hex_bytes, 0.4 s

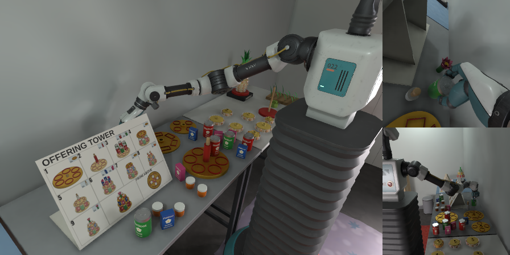R -239 616 959, 1 100 0, -85 1 -52, 46, tips 15 15 124, 24 76 125, 6 75 125, -10 40 60, -21 40 54. Base. Camera 721, 3 50 86, 100 -6 0

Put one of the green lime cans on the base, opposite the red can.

8107FC3418078027FAAD380080080080080080080080080080180B7E97FB80E7F0800800800
